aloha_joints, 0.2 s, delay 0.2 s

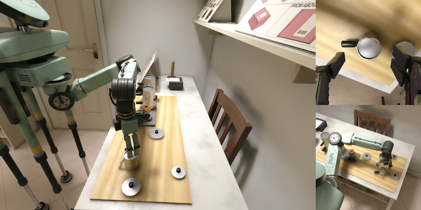R joints -34 111 79 108 -114 -94 68, 634 -184 123, 0 1 -100, 57 -82 -1, 83. Torso joints 557. Base. Camera 809 -613 584, -13 85 -52, 99 17 3
[-0.587, 1.943, 1.376, 1.882, -1.984, -1.640, 1.186, 0.69, 0.557, 0.000, 0.000, 0.000]

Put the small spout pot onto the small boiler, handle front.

[-0.588, 1.929, 1.387, 1.895, -1.965, -1.624, 1.179, 0.69, 0.557, 0.000, 0.000, 0.000]
